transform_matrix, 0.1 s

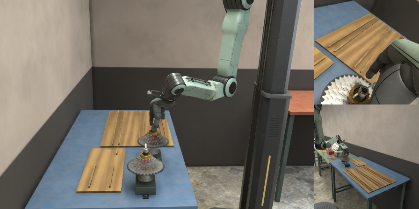R 431 190 179, 15 5 -99, 34 -94 0, 39, tips 26 15 148, 19 95 150, 8 52 89, -13 48 80. Base. Camera 297 1452 678, 9 -95 -30, -99 -10 2
matrix: 0.927 0.344 0.149 0.431 0.340 -0.939 0.051 0.190 0.157 0.003 -0.988 0.179; gripper: 0.039; thumb: 0.026 0.015 0.148; index: 0.019 0.095 0.150; middle: 0.008 0.052 0.089; ring: -0.013 0.048 0.080
base: 0.000 0.000 0.000

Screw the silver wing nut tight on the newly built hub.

matrix: 0.885 0.461 0.062 0.431 0.460 -0.888 0.025 0.190 0.066 0.006 -0.998 0.178; gripper: 0.043; thumb: 0.020 0.013 0.148; index: 0.019 0.097 0.150; middle: 0.008 0.052 0.090
